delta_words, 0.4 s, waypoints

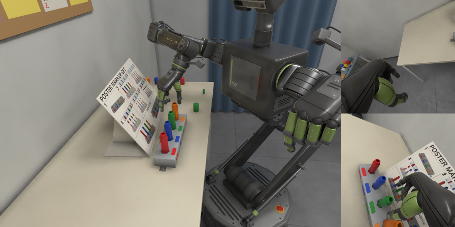R -37 440 768, 0 100 0, -86 0 -51, 49, tips 14 6 126, 20 91 127, 5 49 104, -10 41 65, -22 39 59. L 235 298 337, 0 100 1, 93 0 37, 27, tips 15 -17 125, 15 -75 125, 6 -44 74, -10 -41 66, -21 -39 59. Base. Camera 599, -4 53 85, 100 8 0

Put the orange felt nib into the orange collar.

R right 0 open 23t501482497i495515496m501494470r500500500l500500500 L right 0t500500500i500499500m500500500r500500500l500500500 B500500500
